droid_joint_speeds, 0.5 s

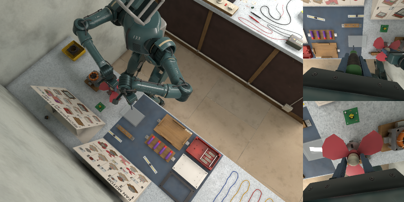R joints 107 -5 -108 87 -72 72 77, 383 107 134, 0 1 -100, 17 -99 -1, 42. L joints 125 66 -98 106 111 -110 39, 388 331 320, 0 1 -100, -5 -100 -1, 29. Torso joints 367. Base. Camera 599 780 1422, -25 -31 -92, -77 64 0

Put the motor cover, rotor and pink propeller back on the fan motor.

[0.01, 0.00, 0.01, 0.00, 0.01, 0.01, 0.00, 1.00, 0.00, 0.00, 0.00, 0.00, 0.00, 0.00, 0.00, 0.99, 0.000, 0.000, 0.000, 0.000]
